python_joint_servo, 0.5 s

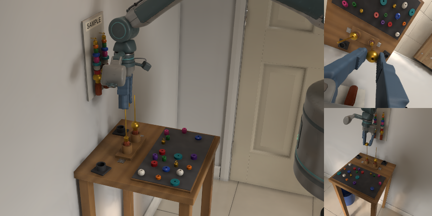R joints -15 62 66 9 53 -13, 696 211 1002, -4 11 -99, -39 91 12, 29. Torso joints 364. Base. Camera -44 1178 1609, 47 -76 -45, -85 -53 1
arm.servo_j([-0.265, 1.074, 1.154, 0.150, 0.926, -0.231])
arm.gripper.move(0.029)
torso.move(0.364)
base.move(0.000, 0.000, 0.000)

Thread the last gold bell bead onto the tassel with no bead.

arm.servo_j([-0.264, 1.124, 1.138, 0.154, 0.892, -0.238])
arm.gripper.move(0.025)
